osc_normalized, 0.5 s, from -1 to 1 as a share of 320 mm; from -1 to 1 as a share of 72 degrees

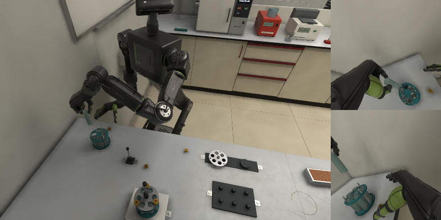R 414 -7 56, 79 48 -37, 56 -81 16, 96, tips 15 -12 123, 21 106 124, 4 106 125, -13 107 122, -28 104 102. L 528 68 242, 0 0 -100, -74 68 0, 9, tips 15 -31 124, 15 -65 125, 7 -45 63, -10 -42 56, -22 -42 51. Base. Camera 726 740 824, -54 -49 -69, -68 73 1

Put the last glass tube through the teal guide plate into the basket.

[-0.001, 0.001, 0.000, 0.000, 0.000, 0.000, -1.00, 0.000, 0.000, 0.000, 0.000, 0.000, 0.000, 0.000, 0.000, 0.000, 0.000, 0.000, 0.000, 0.000, 0.000, 0.000, 0.006, -0.023, -0.170, -0.003, 0.003, -0.015, 1.00, 0.000, 0.000, 0.000, 0.000, 0.000, 0.000, 0.000, 0.000, 0.000, 0.000, 0.000, 0.000, 0.000, 0.000, 0.000, 0.000, 0.000, 0.000]
